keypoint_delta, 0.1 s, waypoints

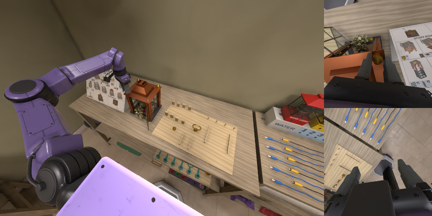R 612 293 82, 0 100 0, 32 0 -95, 94. L -231 461 537, 0 100 0, -69 0 72, 30. Base. Head 26 50. Camera 693, 0 77 64, 100 0 0

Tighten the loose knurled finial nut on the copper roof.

R501500500497500499500500501 L500506500488501480514501521 B500500500 E499499
